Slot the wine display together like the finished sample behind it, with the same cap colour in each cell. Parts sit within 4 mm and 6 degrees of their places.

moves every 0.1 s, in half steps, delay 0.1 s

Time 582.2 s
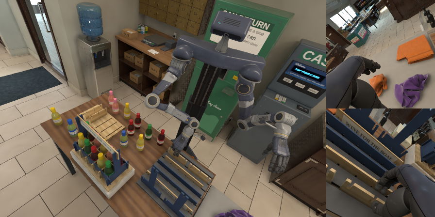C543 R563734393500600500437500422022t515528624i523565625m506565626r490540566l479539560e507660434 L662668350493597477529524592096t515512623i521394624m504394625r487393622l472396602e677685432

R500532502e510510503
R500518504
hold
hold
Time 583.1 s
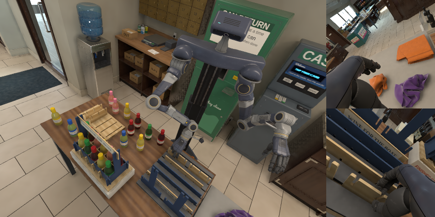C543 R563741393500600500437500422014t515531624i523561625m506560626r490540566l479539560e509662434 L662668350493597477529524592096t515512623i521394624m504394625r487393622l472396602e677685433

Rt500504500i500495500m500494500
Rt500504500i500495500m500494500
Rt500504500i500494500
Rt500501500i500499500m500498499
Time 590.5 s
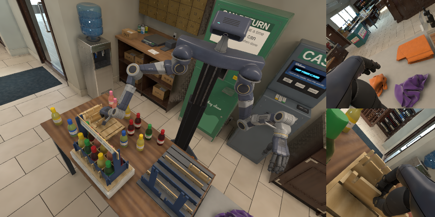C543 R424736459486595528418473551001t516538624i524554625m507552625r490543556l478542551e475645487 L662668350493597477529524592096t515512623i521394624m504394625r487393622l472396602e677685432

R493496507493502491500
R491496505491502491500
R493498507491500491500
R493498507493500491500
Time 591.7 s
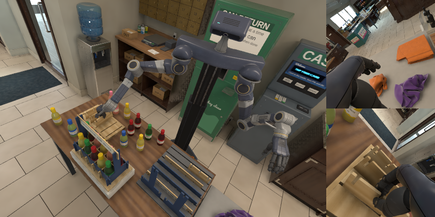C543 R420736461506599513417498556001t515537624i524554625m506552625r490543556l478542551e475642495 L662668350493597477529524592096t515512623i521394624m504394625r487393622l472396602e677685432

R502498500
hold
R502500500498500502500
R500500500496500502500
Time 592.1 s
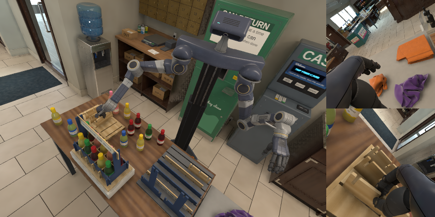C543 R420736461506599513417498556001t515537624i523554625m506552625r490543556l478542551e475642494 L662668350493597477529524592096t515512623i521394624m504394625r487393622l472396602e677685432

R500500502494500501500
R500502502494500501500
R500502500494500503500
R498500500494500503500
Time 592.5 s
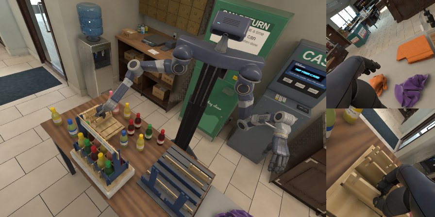C543 R419737461505599509417499556001t515537624i523554625m506552625r490543556l478542551e476642496 L662668350493597477529524592096t515512623i521394624m504394625r487393622l472396602e677685432

R498500500494500503500
R500500500494500503500
R502502502494500503500
R504504504494500503500
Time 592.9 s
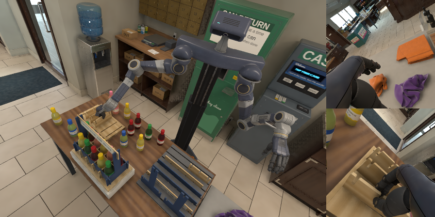C543 R418738461503600505417499556001t515537624i523554625m506552625r490543556l478542551e476643498 L662668350493597477529524592096t515512623i521394624m504394625r487393622l472396602e677685432

R505506507494500503500
R505508507495500506500
R506508505495500506500
R506508505496500504500
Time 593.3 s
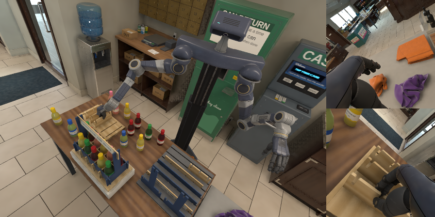C543 R419739461499600500417499556001t515537624i523554625m506552625r490543556l478542551e477644501 L662668350493597477529524592096t515512623i521394624m504394625r487393622l472396602e677685432

R504506502m500496498
Re498496498
R502502500t500510496i499496498m500495498
Rt500512496i499495498
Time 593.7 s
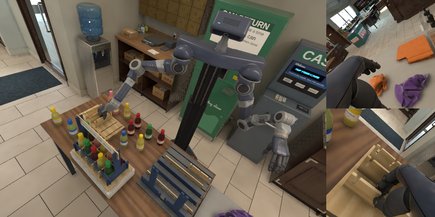C543 R419740462498600498417499556001t515537624i523554625m507552625r490543556l478542551e477644502 L662668350493597477529524592096t515512623i521394624m504394625r487393622l472396602e677685432

Rt500513496m499494498
R502494502m499494497
R502482502
R502476500504500502500t500510496m499494497
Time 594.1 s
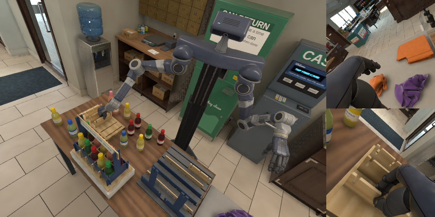C543 R419740462498600498417499556001t515538624i524554625m507553625r490543556l478542551e477644502 L662668350493597477529524592096t515512623i521394624m504394625r487393622l472396602e677685432

R506480499511500507500t500508497i499496498m499495497
R510486497519498508500
R511490495521498508500i499497499m500495498
R511492493519498508500
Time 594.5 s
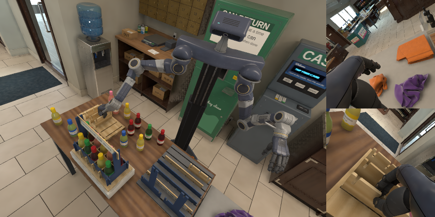C543 R420736462494600506417491556001t515537624i523554625m506553625r490543556l478542551e476642500 L662668350493597477529524592096t515512623i521394624m504394625r487393622l472396602e677685432

R511496495519500508500
R508496497519500508500e494502459
R508494497515500508500
R506494499510500505500
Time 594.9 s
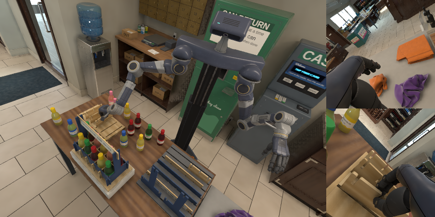C543 R422735461488597521418478553001t515537624i523554625m507553626r490543556l478542551e475643492 L662668350493597477529524592096t515512623i521394624m504394625r487393622l472396602e677685432

hold
R502498502502500500500
hold
hold
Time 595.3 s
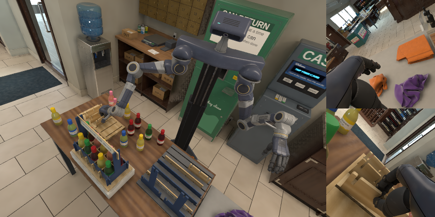C543 R422735461485596525418474552001t515537624i523554625m507553626r490543556l478542551e475643490 L662668350493597477529524592096t515512623i521394624m504394625r487393622l472396602e677685432

hold
hold
R504500500
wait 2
R502498500
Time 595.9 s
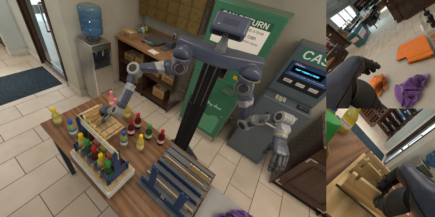C543 R422735460486596526418474551001t515537624i523554625m507553626r490543556l478542551e475643490 L662668350493597477529524592096t515512623i521394624m504394625r487393622l472396602e677685432

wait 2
R502500502502500502500
R502502500506500505500
R502504500507500507500m499494497
R502504500507500507500e507518489
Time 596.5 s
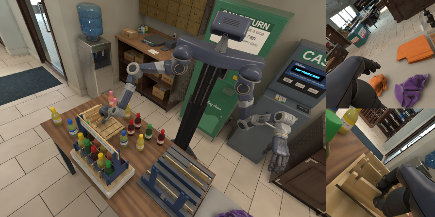C543 R422735460484595527419472551001t515537624i523554625m507553626r490543556l478542551e475644488 L662668350493597477529524592096t515512623i521394624m504394625r487393622l472396602e677685432

R502504500506500505500
R504504502506500505500e509520495
R504506500
R504508500502500502500
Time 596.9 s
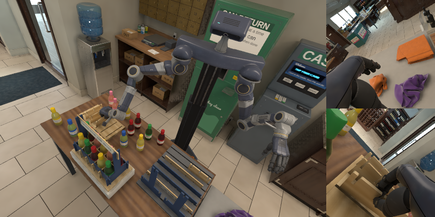C543 R422736460480593532420466549001t515537624i523554625m507553626r490543556l478542551e477648486 L662668350493597477529524592096t515512623i521394624m504394625r487393622l472396602e677685432

R504506498
R506504497
R504500498498500498500
R500498502495500493500
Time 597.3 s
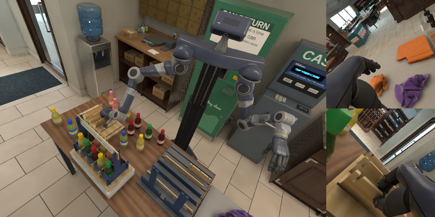C543 R423738460479592533420465549001t515537624i523554625m507553626r490543556l478542551e477650485 L662668350493597477529524592096t515512623i521394624m504394625r487393622l472396602e677685432

R498498504493502491500
R495500506493502491500
R493500507493502491500
R491498505491502491500
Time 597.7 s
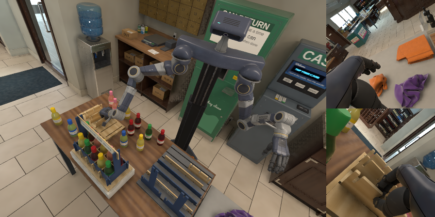C543 R423738460485594529419471551001t515537624i523554625m507553626r490543556l478542551e477649488 L662668350493597477529524592096t515512623i521394624m504394625r487393622l472396602e677685432

R493498505491502491500
R495498506493502491500
R493498505493500491500
R493498507493500491500
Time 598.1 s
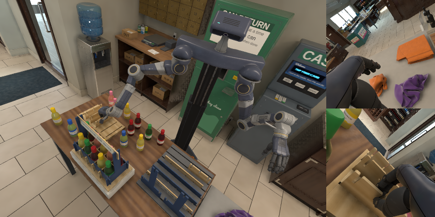C543 R421738461492597523418480554001t515537624i523554625m507553626r490543556l478542551e477648491 L662668350493597477529524592096t515512623i521394624m504394625r487393622l472396602e677685432

R493498507493502491500
R495498506493502491500
hold
hold
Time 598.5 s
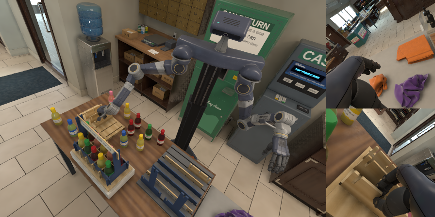C543 R420739461499598518417489555001t515537624i523554625m507553626r490543556l478542551e477647493 L662668350493597477529524592096t515512623i521394624m504394625r487393622l472396602e677685432

hold
R498496500498500498500
R494494497496500498500
R494494497494500497500
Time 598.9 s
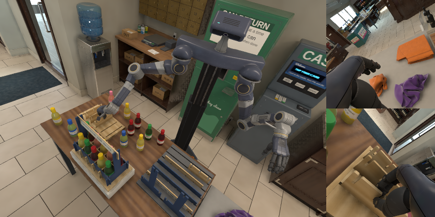C543 R419738461500598517417491555001t515537624i523554625m507553626r490543556l478542551e477647493 L662668350493597477529524592096t515512623i521394624m504394625r487393622l472396602e677685432

R496498500494500497500t501508498i500497499
R500502504494500501500
R504504504494500503500
R508506505496500504500e501498508
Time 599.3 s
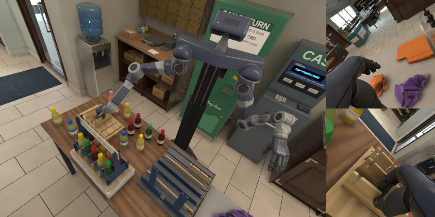C543 R418738461501599513417494556001t515537624i524554625m507553626r490543556l478542551e477647495 L662668350493597477529524592096t515512623i521394624m504394625r487393622l472396602e677685432

R507508507496500504500e499498506
R503508506496500504500
R504506504496500504500
hold
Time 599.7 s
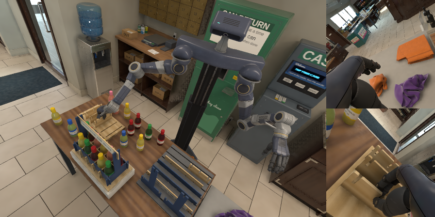C543 R419740462499600510417493556001t515537624i524554625m507553626r490543556l478542551e477647497 L662668350493597477529524592096t515512623i521394624m504394625r487393622l472396602e677685432

Rt501510497m499493496
Rt501511496i499496498
Rt502512495i499495498m499492495
Rt501509497i499497499m499494497
Rt500503499i500499500m500498499
R502502502t500499500i500501500m500501500
Rt500498500i500502500m500502500
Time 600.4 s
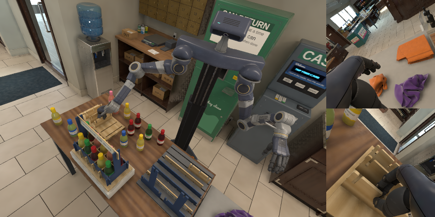C543 R419740462498600509417493556001t515537624i524554625m507553625r490543556l478542551e478647498 L662668350493597477529524592096t515512623i521394624m504394625r487393622l472396602e677685432

R502498500t500497500i500504500m500503500
R502480500t500496500i500505500m500504500
R502456498t500491500i500509500m500512500r500500503l501498502
R502432498500494500500t500494501m500510500r500499504l500499503
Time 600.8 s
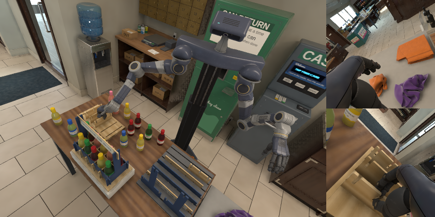C543 R419738462498600509417493556010t515533624i524559625m507557625r490543556l478542551e477646498 L662668350493597477529524592096t515512623i521394624m504394625r487393622l472396602e677685432

R504412496500488500500r500498507l501498506e491444533
R506400499500480500500i500502500r500499504l500500504e494434542
R513400495500472498500r500501504l500500502e501432548
R538418480498472498500r500500502l500500502e504444539
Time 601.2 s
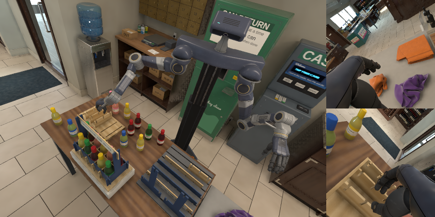C543 R420718461497600508411493546023t515528625i524565625m507566625r490541562l478540557e476635506 L662668350493597477529524592096t515512623i521394624m504394625r487393622l472396602e677685432

R566444463498474498500r500500502e504464522
R583472452500480498500e498484500
R592492447500486498500r500499501l501500501e493500485
R594500445498488498500r500499501e491508473
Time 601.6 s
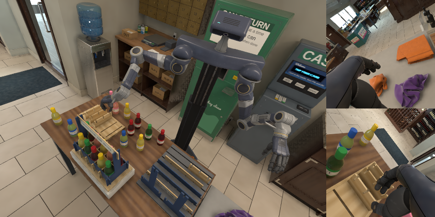C543 R435708452496600507405494529023t515528625i524565625m507566625r490541565l478540558e477626512 L662668350493597477529524592096t515512623i521394624m504394625r487393622l472396602e677684432

R594500447498488498500e489510467
R592500449500486498500r500500501l500499501
R592500449500486498500
R594500447498488500500e490522445
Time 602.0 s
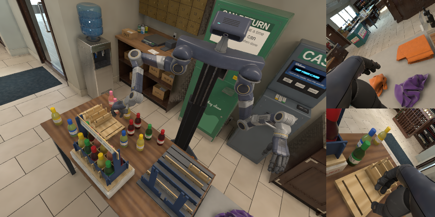C543 R456708440497600506402496519023t515528625i524565625m507566625r490540566l479539559e474629505 L662668350493597477529524592096t515512623i521394624m504394625r487393622l472396602e677685432

R594500447498488500500e491522435
R592500445500488498500e493528429
R592500445500486498500e500534424
R594500447500486498500e504530418
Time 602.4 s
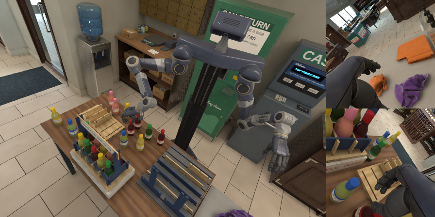C543 R476708427497600506401496510023t515528625i524565625m507566625r490540566l478539560e473634491 L662668350493597477529524592096t515512623i521394624m504394625r487393622l472396602e677685432

R592500449500488498500e511530411
R592500449500488500500e515532411
R592500447498486500500e525532410
R594500447498486498500e531526409
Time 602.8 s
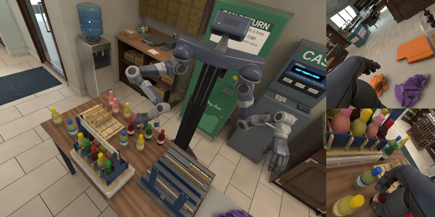C543 R497708415496600505400496500023t515528625i524565625m507566625r490540566l478539560e475641472 L662668350493597477529524592096t515512623i521394624m504394625r487393622l472396602e677685432

R594500449500486498500e533496395
R593500451500486498500e540476387
R591498451498486498500e548484400
R593500451498484498500e558488407
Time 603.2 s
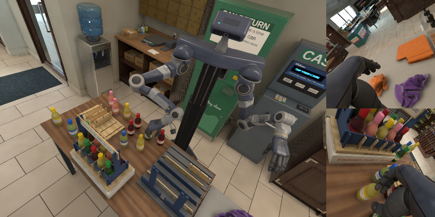C543 R518708404497600505401497489023t515528625i524565625m507566625r490540566l478539560e483642449 L662668350493597477529524592096t515512623i521394624m504394625r487393622l472396602e677685432

R593500453498484498500e563484412
R593498453498482498500e568494425
R593498453500482498500e571504437
R595500455500482498500e574504443
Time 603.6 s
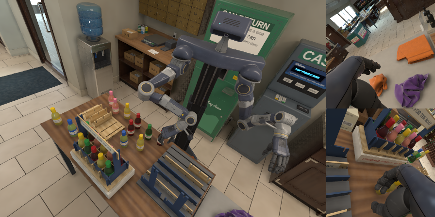C543 R536708394497600503402498478023t515528625i524565625m507566625r490540566l478539560e497639430 L662668350493597477529524592096t515512623i521394624m504394625r487393622l472396602e677685432

R595500457498480498500e578504450
R595500457498480498500e575502457
R595500457498480498500e581496460
R595498457498480498500
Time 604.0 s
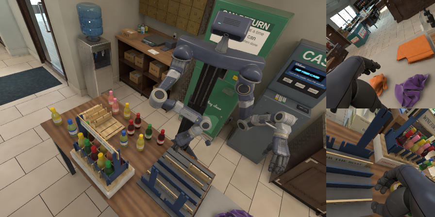C543 R561709382497600503407499462023t515528625i524565625m507566625r490540566l478539560e514640418 L662668350493597477529524592096t515512623i521394624m504394625r487393622l472396602e677685432

R593498457498480498500
R593500457496478498500e583494478
R593506457496478498500e584492483
R586522461498474498500e579506492
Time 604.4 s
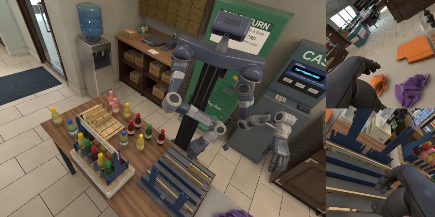C543 R579709373498600502414499450023t515528625i524565625m507566625r490540566l478539560e533639412 L663668350493597477529524592096t515512623i521394624m504394625r487393622l472396602e677685433

R578542466498468498500e564524505
R553564477496466498500e541532510
R527576489496468496500e521534510
R510564497498476496500
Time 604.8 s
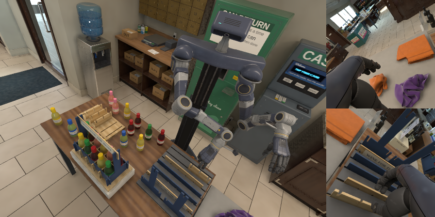C543 R597720365498600501429500429023t515528625i524565625m507566625r490540566l478539560e548643412 L663668350493597477529524592096t515512623i521394624m504394625r487393622l472396602e677685432

R500544500498484498500
R498524502
hold
R498500504
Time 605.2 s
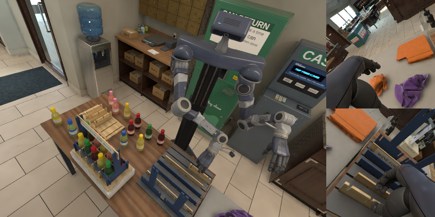C543 R598729364500600500436500423023t515528625i524565625m507566625r490540566l478539560e549648414 L662668350493597477530524592096t515512623i521394624m504394625r487393622l472396602e677685432

hold
hold
hold
R496498504
R496498504
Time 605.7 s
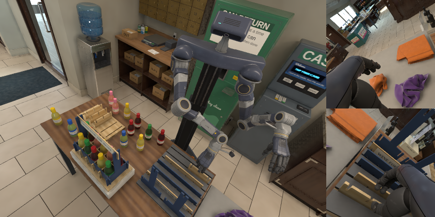C543 R598729365500600500436500423023t515528625i524565625m507566625r490540566l478539560e548648414 L662668350493597477529524592096t515512623i521394624m504394625r487393622l472396602e677685432

R496498504
hold
hold
R500514502
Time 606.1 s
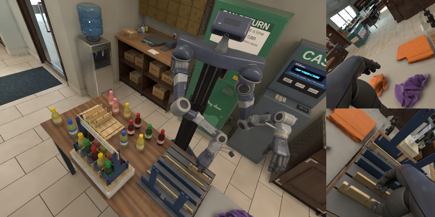C543 R597729365500600500436500423023t515528625i524565625m507566625r490540566l478539560e548648414 L662668350493597477529524592096t515512623i521394624m504394625r487393622l472396602e677685432

R500530502
R498538502
R498540502498498500500
R500538502
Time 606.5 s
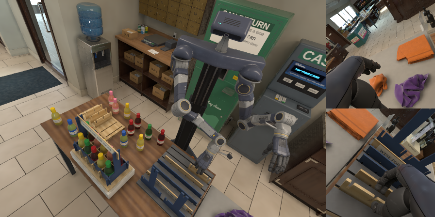C543 R597735364500600500437500423023t515528625i524565625m507566625r490540566l478539560e550651415 L663668350493597477529524592096t515512623i521394624m504394625r487393622l472396602e677685432

R500530504e516510506
R500514504
R498502502
hold
